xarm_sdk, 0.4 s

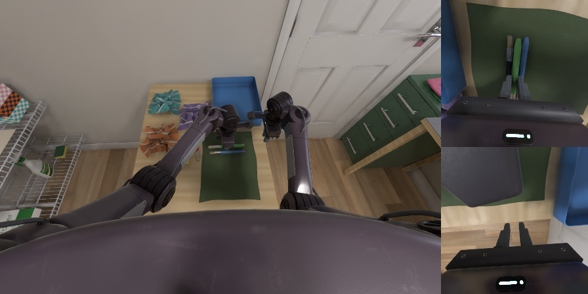R 529 -220 842, 0 0 -100, 100 1 0, 19. L 517 -47 800, 1 0 -100, -100 -1 -1, 13. Base. Camera 122 -4 1500, 49 -2 -87, -4 -100 0
right.set_servo_cartesian([529.4, -220.3, 841.7, 179.9, 0.0, 90.4])
right.set_gripper_position(145)
left.set_servo_cartesian([517.4, -47.1, 800.0, -179.7, 0.2, -89.5])
left.set_gripper_position(98)
base.move(0.0, 0.0, 0.0)

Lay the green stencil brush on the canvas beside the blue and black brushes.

right.set_servo_cartesian([529.4, -220.3, 841.2, 179.9, 0.1, 90.4])
left.set_servo_cartesian([517.8, -50.6, 787.4, -179.8, -0.1, -89.5])
left.set_gripper_position(71)
base.move(0.1, 0.1, 0.0)
